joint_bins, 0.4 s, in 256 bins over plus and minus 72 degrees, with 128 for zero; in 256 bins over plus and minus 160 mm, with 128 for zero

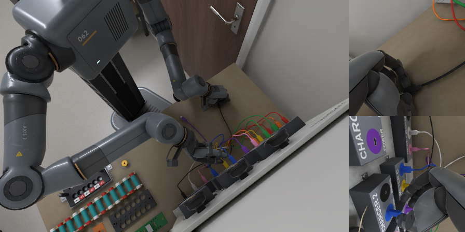R joints 57 67 -76 125 28 -55 -118, 613 -101 245, 90 41 -16, -9 -19 -98, 23, tips 17 27 123, 25 67 125, 6 66 125, -13 42 61. L joints 1 13 -40 98 -27 -88 101, 489 152 -2, 12 -8 -99, -55 -84 0, 2, tips 18 -31 107, 25 -56 108, 6 -44 74, -13 -40 66. Torso joints 739. Base. Camera 587 -229 911, -25 23 -94, 82 56 -8

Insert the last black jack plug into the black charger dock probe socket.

119 141 128 141 120 141 128 65 128 128 128 128 128 128 128 128 128 128 127 130 129 129 128 136 130 122 123 0 128 124 127 127 132 126 128 128 126 128 128 125 128 128 128 128
